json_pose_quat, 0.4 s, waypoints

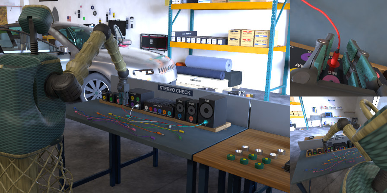R 855 -37 71, -1 -1 -100, 19 98 -1, 30. Camera -1291 -1556 711, 83 51 -22, 53 -85 1
{"arm": {"position": [0.855, -0.037, 0.071], "rotation": [0.003, -0.095, -0.995, 0.003], "gripper": 0.030}}

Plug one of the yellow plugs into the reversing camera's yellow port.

{"arm": {"position": [0.805, -0.037, 0.100], "rotation": [0.001, 0.128, -0.992, 0.000]}}
